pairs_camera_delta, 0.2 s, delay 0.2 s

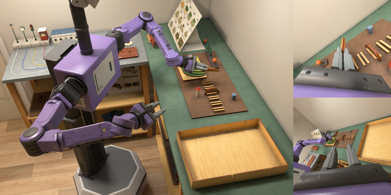R 49 44 1202, 65 -28 71, 62 74 -28, 30. L 344 -175 1753, 95 22 24, -20 97 -12, 7. Base. Camera 2053, -6 -74 -67

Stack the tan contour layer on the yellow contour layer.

R: position x=+0 y=+0 z=+0 | L: position x=-21 y=-42 z=+59 rotation rx=+14.7 ry=+14.9 rz=-0.6 grip=-7
